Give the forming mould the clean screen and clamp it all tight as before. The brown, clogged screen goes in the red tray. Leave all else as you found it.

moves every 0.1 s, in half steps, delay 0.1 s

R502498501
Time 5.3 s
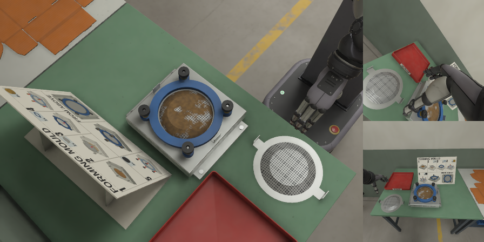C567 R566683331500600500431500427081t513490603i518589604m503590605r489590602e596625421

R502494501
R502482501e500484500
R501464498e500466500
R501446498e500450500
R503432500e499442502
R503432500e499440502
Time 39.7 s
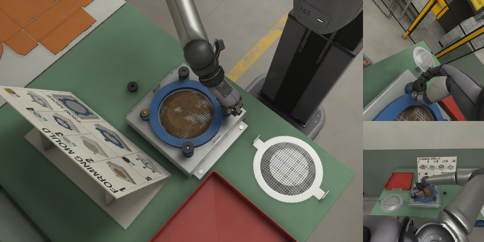C567 R524727357500600500574500433031t513517605i520560605m505561605r491534555e488648434

R503498500500486500500t501515496i499492498m500492498
R501494498500480500500t501513497r500500498
R501494498500474500500r500500498
R503494500500474500500i499494499r500500498
R503496500500474500500r500500498
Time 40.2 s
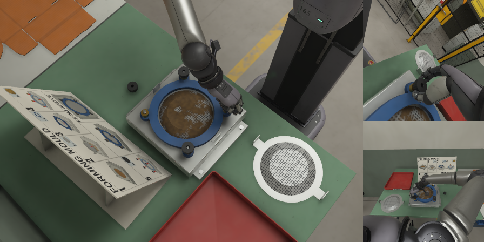C567 R524726357500600500581500442026t513520604i520558605m505559605r491534552e488650433

R503496500500476500500r500500498
R503496500500478500500
R503494500500480500500r500501498
R503486500
R502474501
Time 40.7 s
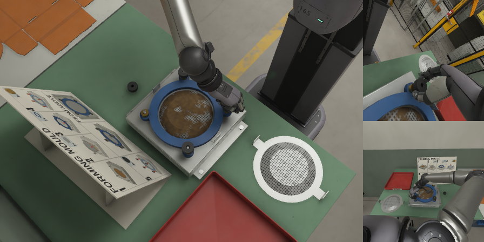C567 R524725357500600500589499455026t513520604i520558605m505559605r491535549e488652431

R502460518502502501500r500501498
R501454540502510501500
R499468578502516501500e506494599
R499494607500524500500
R501536618500528500500
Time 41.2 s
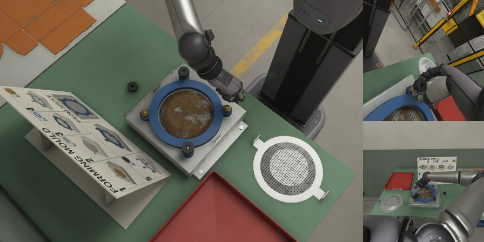C567 R524719364500600500588500452026t513520604i520558605m505559605r491536547e488649438

R502572612500530500500
R505600591500528500500
R504614574500528500500
R503610551500522500500
R503596534500518500500
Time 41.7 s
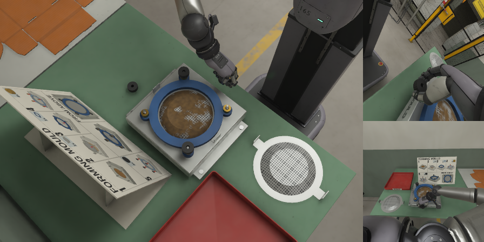C567 R523735383500600500577500436026t513520604i520558605m505559605r491536547e492656460

R502572518
R501550508
R502528501
hold
hold
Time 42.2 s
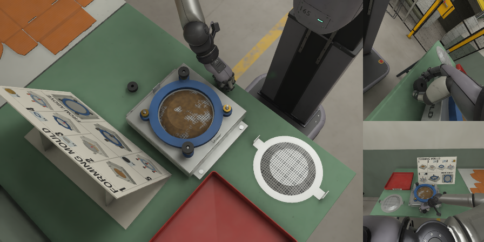C567 R524747387500600500573500431026t513520604i520558605m505559605r491536547e491660460

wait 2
R503500500500498500500t501510498i500496499m500496499
R503500500500496500500t500503500i500499500m500499500
Rt500499500i500501500m500501500
R501496498502494501500t500498500i500502500m500502500
R500488500t500497500i500503500m500503500
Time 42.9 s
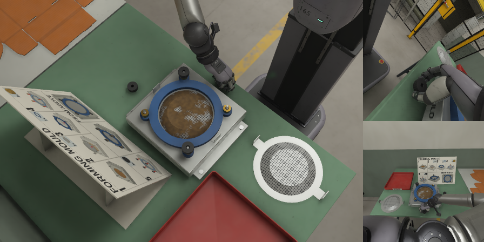C567 R524747387500600499574500432028t512519604i520559605m505559605r491536547e491660459

R501474498t500496500i500504500m500504500
R499450494500500500500t500493500i500507500m500507500r500499504
R496428488i500506500m500506500
R487408469i500505500r500499504e507482517
R480394449t500498500m500502500r500499504e500474497
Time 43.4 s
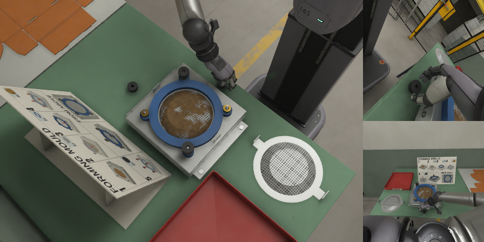C567 R523741386500600500575500433042t512512604i520566605m505566605r491535550e492659461

R470390428r500499504
R462394412500502500500
R456412396r500500502
R448432383
R446456372500502500500
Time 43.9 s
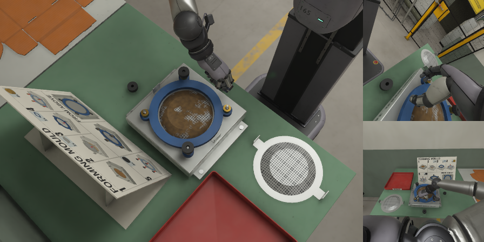C567 R517722373500600500574500433046t512511604i520568605m505568605r491534555e491652455

R443476365
R443490362
R441496361498502499500e500516371
R442500367e507526378
R445504373e515532381
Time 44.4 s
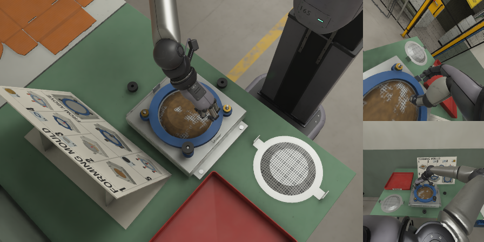C567 R506716348500600501574501432046t512510604i520568605m505568605r491534555e488649431

R454514395499502502500e518536398
R467528418e519538418
R480542449e515536444
R490550476
R497548490
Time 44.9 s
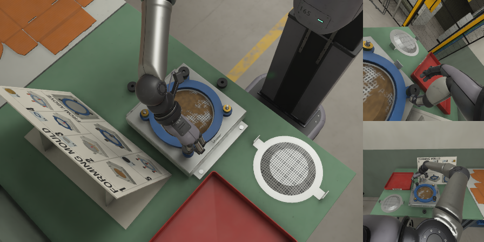C567 R497720329501600501573500432046t512510604i520568605m505568605r491534555e491655412

R501542498
R502528501
R502516501
hold
hold
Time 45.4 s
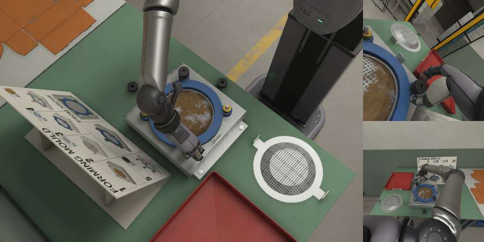C567 R496727328500600500573500431046t512510604i520568605m505568605r491534555e492659410

hold
hold
R509498477
R514498456
R521498446
R526498450
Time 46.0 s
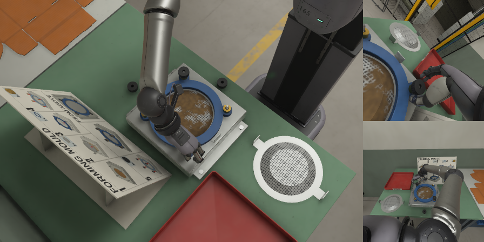C567 R497728325500600500573500432046t512510604i520568605m505568605r491534555e493660407

R536498462
R545498478t501507500
R550498498t503508500
R546496518t506509501
R530496533t508506501
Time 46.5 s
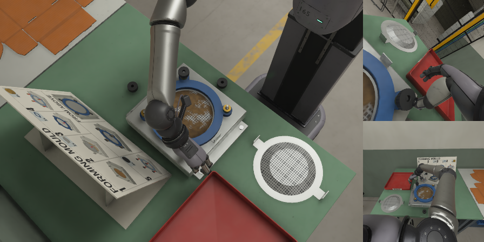C567 R502728318500600500573500432048t507508604i520568605m505568605r491534555e495660401

R512498545t510502501
R489500544t509498501
R472502537t507495501
R461502521t503492501
R455502505t499490500
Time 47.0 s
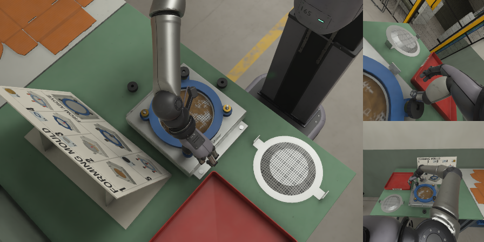C567 R505727324500600500573500432037t518519604i520568605m505568605r491534555e493657407

R462502485t495490500
R473500469t493491500
R491498457t492494500
R509498455t491500500
R530498465t489505500
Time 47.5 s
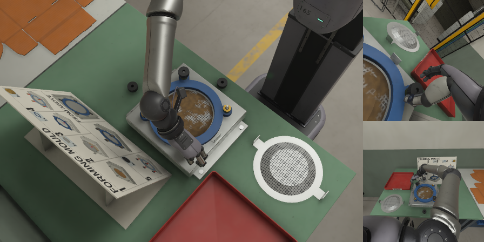C567 R498727323500600501573500431055t521502604i520568605m505568605r491534555e494660405

R545498478t489510500
R550498498t495512500
R545498517t501513500e490490522
R529498535t506511501e482492536
R512498545t511507501
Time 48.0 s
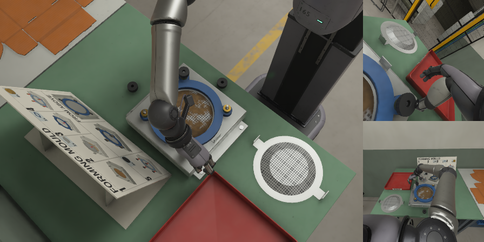C567 R504727319500600500573500432047t501509603i520568605m505568605r491534555e495659402

R491500545t512501501
R472502539t512494501
R460504523t509489502
R454504507t504485502
R457504485t498483502
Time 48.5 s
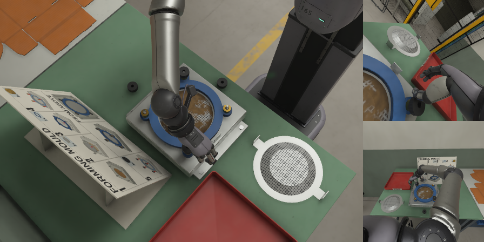C567 R504727325500600500573500432033t519523603i520568605m505568605r491534555e492658408

R470502469t494485500
R488500458t490489500
R508498457t488497500
R530498465t490503500
R542498478t491508500
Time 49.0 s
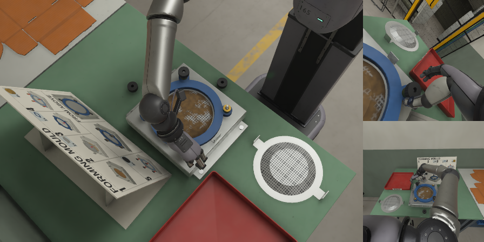C567 R498727321500600501573501431058t518499604i520568605m505568605r491534555e494660403

R548498497t496511500
R546496515t502511500
R533496533t507511501
R515498545t512508501
R493502549t514502502
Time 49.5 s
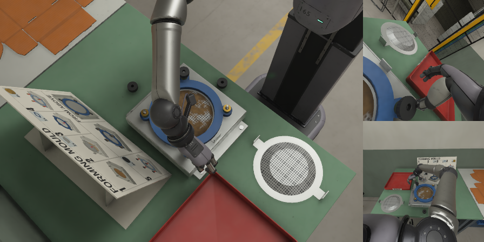C567 R505727319500600500573500432044t501512603i520568605m505568605r491534555e494658403

R473504542t513495502
R458504525t510490502
R452504506t504487501
R457502485t498486501
R473502469t495488500
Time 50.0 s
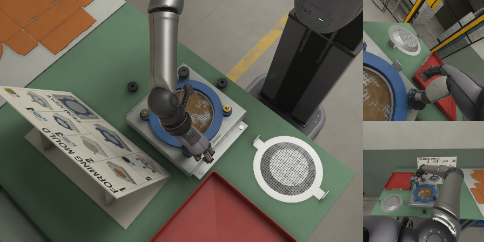C567 R502727326500600500573501432040t522516604i520568605m505568605r491534555e492658408

R491500460t491492500
R511498456t490498500
R530498465t491504500
R543498477t492509500
R547498499t498510500
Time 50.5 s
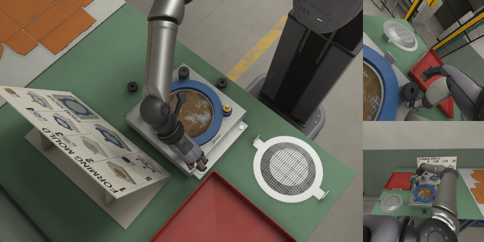C567 R499727320500600500573500431056t511500604i520568605m505568605r491534555e495660402

R542498520t503509500
R528500537t506507501e482494536
R509500546t508502501e479496544
R488502545t508498501e480502542
R469502537t506494501e485502536
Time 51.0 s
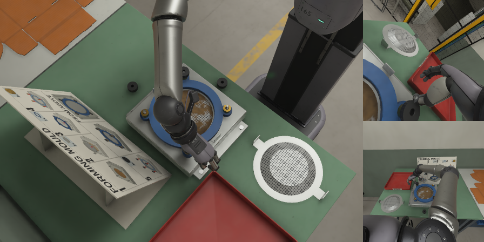C567 R506727321499600500573501432038t509518604i520568605m505568605r491534555e494658404

R458502522t503491501
R454500502t499491500
R464500482t496493500
R477498467t494497500
R497498459t494501500
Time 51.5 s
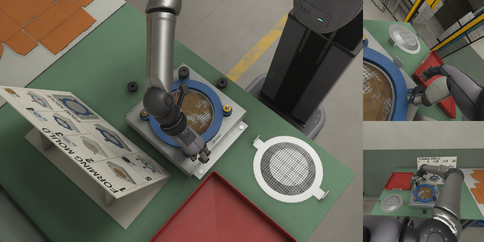C567 R499727326500600500573500431050t518506604i520568605m505568605r491534555e492659408

R514498459t496504500
R532498469t498506500
R541498483t501507500
R545498502t503507500
R541498519t505506500
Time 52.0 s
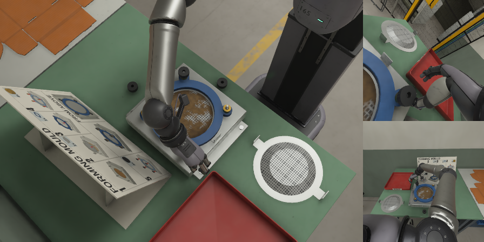C567 R501727318500600500573500432049t507507604i520568605m505568605r491534555e495660401

R526498536t507503500
R509500546t507499500
R489500551t505496501
R470500550t503494501
R453500533t500493501
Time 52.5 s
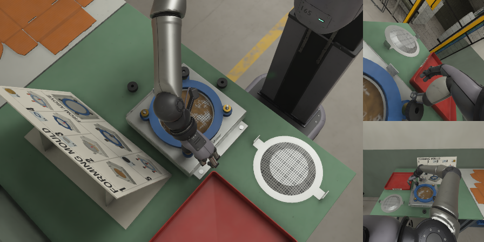C567 R505727324500600500573501432040t516516604i520568605m505568605r491534555e493657406

R444498514t498495500
R456498503t497497500
R474498499t497500500
hold
hold
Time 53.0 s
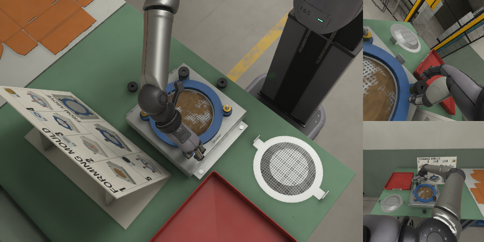C567 R497727328500600500573500431047t514509605i520568605m505568605r491534555e492658410

hold
hold
R503498500500498500500t500508500i500491501m500492501
Rt500512500i500488501m500488501
R503498500500496500500t500512500i500488500m500489500
R503498500500494500500t500504499i500498499m500498499
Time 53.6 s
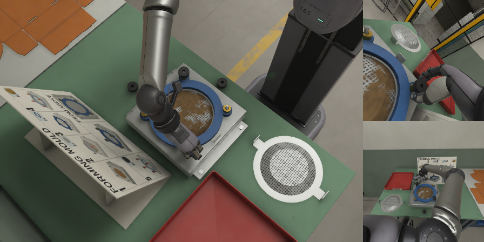C567 R496727328500600500573500432030t513517605i520560606m505560606r491534555e492658409

R503498500500494500500t500508498i499497499m500496498r500500499
R503498500500492500500t501513496i499495498m500494497r500500497
R503496500500486500500t501514497i499493499m500493498
R503494500500480500500m500493498
R503494500500476500500t500513497r500500498
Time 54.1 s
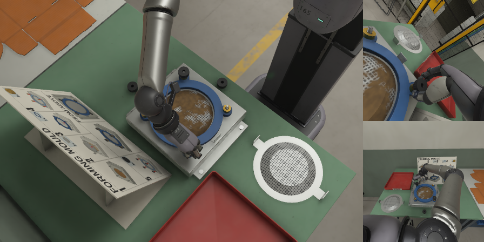C567 R496727328500600500577500436026t513520604i520558605m505558605r491534553e492659408

R503494500500474500500r500500498
R503494500500474500500r500500498
R503494500500476500500
R503494500499478502500r500501498
R503494500499480502500
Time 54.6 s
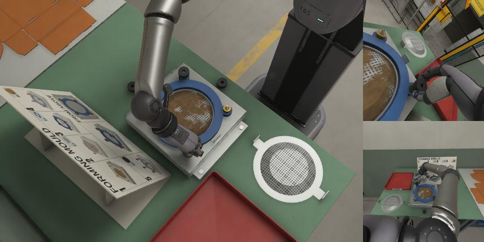C567 R496726328500600500587500450026t513520604i520558606m505558605r491534550e494660405

R503486500
R506476499r500501498
R518460495500500500500
R537452489500506500500e496476509
R565458480500514500500
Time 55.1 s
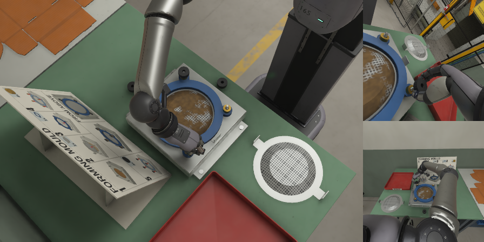C567 R497722327500600500590500456026t513520604i520558606m505558605r491536548e494659403

R594476471500518500500
R612502466500522500500
R618528463500524500500
R609560466500526500500
R594584471498526499500
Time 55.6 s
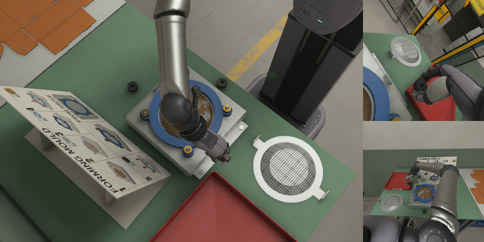C567 R515721321500600500584500445026t513520604i520558606m505558605r491536547e495655403

R575602477498524499500
R559608482498522499500
R542600488500518500500
R526586494500514500500
R514564498e509540491
